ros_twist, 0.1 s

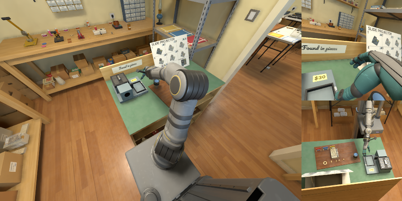R 580 -149 157, 50 26 -83, 68 -71 18, 70, tips 13 -2 104, 20 81 105, 6 81 105. Base. Camera 4 121 641, 53 -31 -79, -51 -86 0

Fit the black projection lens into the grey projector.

twist: {linear: {x: -0.125, y: -0.209, z: -0.032}, angular: {x: 0.43, y: -0.09, z: 0.16}}
gripper: {position: 0.071}
thumb: {thumb_x: 0.000, thumb_y: 0.000, thumb_z: 0.000}
index: {index_x: 0.000, index_y: 0.000, index_z: 0.000}
middle: {middle_x: 0.000, middle_y: 0.000, middle_z: 0.000}
cmd_vel: {linear: {x: 0.000, y: 0.000}, angular: {z: 0.00}}
